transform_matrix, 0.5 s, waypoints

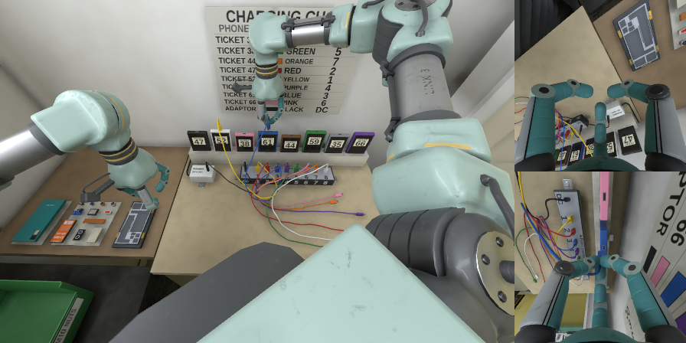R 530 -373 204, -3 -7 -100, 43 -90 5, 0, tips 0 -9 146, 6 4 147, -7 4 146. L 464 26 170, 0 0 -100, 56 83 0, 24, tips 0 20 132, 17 -10 133, -18 -10 133. Base. Head -33 50. Camera 92 -44 598, 54 -35 -77, -54 -84 0
right matrix: 0.903 0.428 -0.034 0.530 0.425 -0.902 -0.071 -0.373 -0.061 0.050 -0.997 0.204; gripper: 0.000; thumb: 0.000 -0.009 0.146; index: 0.006 0.004 0.147; middle: -0.007 0.004 0.146
left matrix: -0.826 0.563 -0.002 0.464 0.563 0.826 -0.004 0.026 0.000 -0.005 -1.000 0.170; gripper: 0.024; thumb: 0.000 0.020 0.132; index: 0.017 -0.010 0.133; middle: -0.018 -0.010 0.133
base: 0.000 0.000 0.000
head: -0.575 0.873

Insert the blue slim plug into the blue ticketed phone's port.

right matrix: 0.903 0.427 -0.035 0.537 0.425 -0.903 -0.067 -0.378 -0.061 0.046 -0.997 0.189; thumb: 0.000 0.000 0.142; index: -0.006 -0.003 0.139; middle: 0.004 -0.003 0.140
left matrix: -0.827 0.563 -0.004 0.463 0.563 0.827 -0.006 0.026 0.000 -0.007 -1.000 0.170; index: 0.018 -0.010 0.133; middle: -0.018 -0.009 0.133
head: -0.574 0.873
